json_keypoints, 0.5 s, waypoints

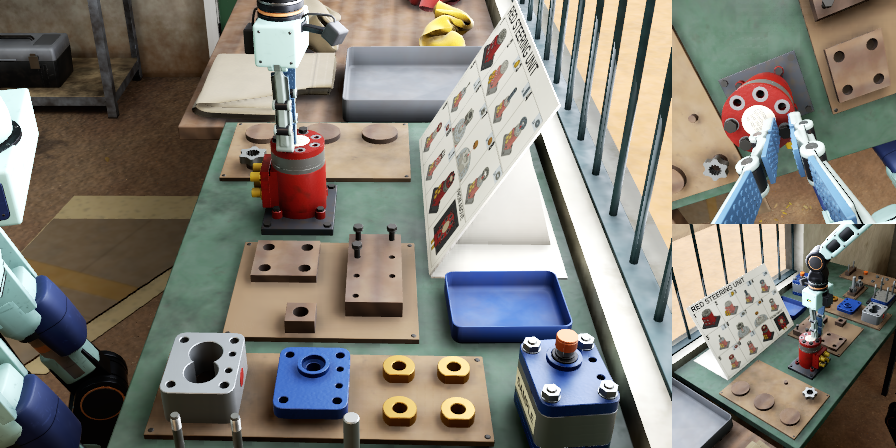R 466 31 969, -1 0 -100, -34 -94 0, 14. Base. Camera 314 -1095 1527, 16 83 -53, 98 -21 -2
{"arm": {"points": [467.7, 30.6, 1089.2, 472.1, 46.5, 969.2, 460.6, 14.9, 969.3]}, "base": [0.0, 0.0, 0.000]}

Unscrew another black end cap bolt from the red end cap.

{"arm": {"points": [468.6, 28.2, 1091.0, 478.7, 51.6, 971.2, 458.0, 7.2, 970.8]}, "base": [0.3, -0.4, 0.000]}
